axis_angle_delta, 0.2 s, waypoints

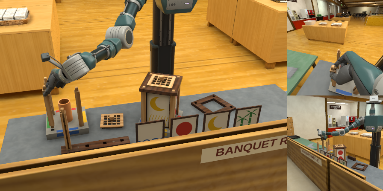R 457 -642 220, -6 -60 -80, -100 3 6, 6, tips 16 30 124, 16 58 125, 7 45 63, -11 43 56, -22 42 51. Base. Camera 1522 -503 800, -83 20 -51, 23 97 0

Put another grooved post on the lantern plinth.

position: 0.0 -0.1 -1.2; rotation: 0.65 0.38 -0.66 0.2; gripper: 0.0; thumb: 0.3 2.7 -1.1; index: 0.5 -2.5 -1.2; middle: 0.0 0.0 0.0; ring: 0.0 0.0 0.0; little: 0.1 0.0 0.0
base: 0.0 0.0 0.0
